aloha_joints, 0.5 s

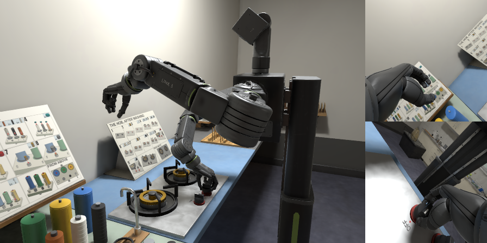R joints 73 -2 -115 92 111 -75 -107, 237 53 40, -4 -1 -100, -96 -27 4, 30, tips 13 17 104, 20 60 105, 5 60 105, -8 36 47, -18 35 43. L joints 96 102 -74 125 92 -52 11, 440 381 406, 34 -9 -94, -91 24 -35, 22, tips 13 -22 104, 20 -56 105, 5 -56 105, -8 -34 55, -18 -33 50. Torso joints 776. Base. Camera -47 1081 555, 35 -91 -21, -93 -36 0
[1.678, 1.785, -1.293, 2.178, 1.598, -0.906, 0.195, 0.27, 0.013, -0.022, 0.104, 0.020, -0.056, 0.105, 0.005, -0.056, 0.105, -0.008, -0.034, 0.055, -0.018, -0.033, 0.050, 1.268, -0.029, -2.002, 1.610, 1.932, -1.311, -1.872, 0.37, 0.013, 0.017, 0.104, 0.020, 0.060, 0.105, 0.005, 0.060, 0.105, -0.008, 0.036, 0.047, -0.018, 0.035, 0.043, 0.776, 0.000, 0.000, 0.000]

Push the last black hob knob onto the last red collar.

[1.677, 1.783, -1.295, 2.175, 1.598, -0.904, 0.194, 0.27, 0.013, -0.022, 0.104, 0.020, -0.056, 0.105, 0.005, -0.057, 0.105, -0.008, -0.034, 0.055, -0.018, -0.033, 0.050, 1.230, -0.027, -1.994, 1.579, 1.900, -1.326, -1.887, 0.18, 0.014, 0.037, 0.099, 0.019, 0.049, 0.103, 0.004, 0.050, 0.102, -0.008, 0.035, 0.047, -0.018, 0.035, 0.043, 0.777, 0.000, 0.000, 0.000]
